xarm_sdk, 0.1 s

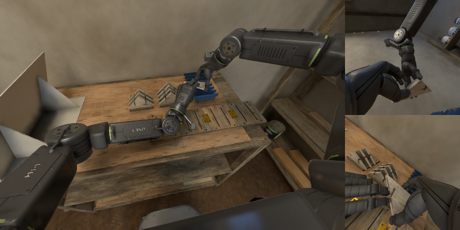R 565 -230 170, -24 19 -95, 97 10 -22, 67, tips 12 0 104, 21 80 105, 5 80 105, -9 35 50, -18 34 45. L 539 -193 178, 72 -63 -29, -23 18 -96, 17, tips 13 -25 104, 20 -54 105, 6 -54 105, -8 -34 56, -18 -33 49. Base. Head -11 50. Camera 130 -16 526, 63 -12 -77, -19 -98 0
right.set_servo_cartesian([564.8, -230.0, 170.4, -167.0, -12.0, 93.3])
right.set_gripper_position(710)
right.move_thumb(11.7, 0.1, 104.1)
right.move_index(20.7, 79.9, 105.3)
right.move_middle(5.4, 80.2, 105.3)
right.move_ring(-8.7, 35.0, 49.7)
right.move_little(-18.0, 33.8, 45.4)
left.set_servo_cartesian([538.7, -192.6, 178.1, -107.1, -1.1, -130.7])
left.set_gripper_position(175)
left.move_thumb(12.7, -24.8, 104.1)
left.move_index(20.3, -54.0, 105.1)
left.move_middle(5.5, -54.1, 105.1)
left.move_ring(-8.4, -33.7, 55.6)
left.move_little(-18.1, -33.2, 49.5)
base.move(0.0, 0.0, 0.0)
head.move(-11.0, 50.0)

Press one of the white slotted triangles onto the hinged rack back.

right.set_servo_cartesian([565.1, -230.5, 170.2, -167.0, -12.0, 93.3])
right.set_gripper_position(553)
right.move_thumb(12.7, 7.1, 105.1)
right.move_index(19.7, 76.9, 105.3)
right.move_middle(5.2, 77.0, 105.3)
right.move_ring(-8.4, 34.7, 49.9)
right.move_little(-17.7, 33.7, 45.4)
left.set_servo_cartesian([553.7, -206.6, 173.1, -107.1, -1.1, -130.6])
left.set_gripper_position(174)
left.move_thumb(12.6, -24.7, 104.1)
left.move_index(20.3, -53.8, 105.1)
left.move_middle(5.5, -53.7, 105.1)
left.move_ring(-8.4, -33.7, 55.9)
left.move_little(-17.9, -33.2, 49.6)
base.move(-0.1, -0.2, 0.0)
